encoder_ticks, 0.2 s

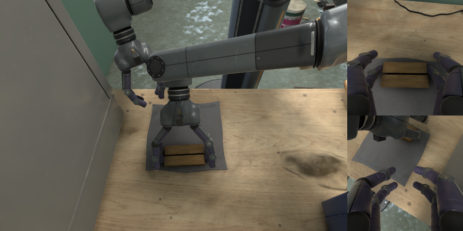R joints 32 28 -59 111 48 -73 77, 550 91 89, 12 47 -88, 97 -24 1, 42, tips 22 -31 176, 22 30 176, -22 30 176, -22 -30 176. L joints 58 52 -88 103 -158 88 23, 600 309 34, 45 54 -71, 77 -64 0, 136, tips 22 78 176, 22 -77 176, -22 -70 178, -22 70 178. Torso joints 824. Camera 699 478 582, -27 -47 -84, -76 64 -11
2407,2362,1371,3313,2590,1212,2926,42,22,-31,176,22,30,176,-22,30,176,-22,-30,176,2712,2640,1043,3223,250,3047,2311,136,22,78,176,22,-77,176,-22,-70,178,-22,70,178,824

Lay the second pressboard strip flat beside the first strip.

2407,2362,1371,3313,2591,1212,2926,42,22,-31,176,22,30,176,-22,30,176,-22,-30,176,2712,2640,1042,3223,249,3047,2311,136,22,78,176,22,-77,176,-22,-77,176,-22,78,176,824
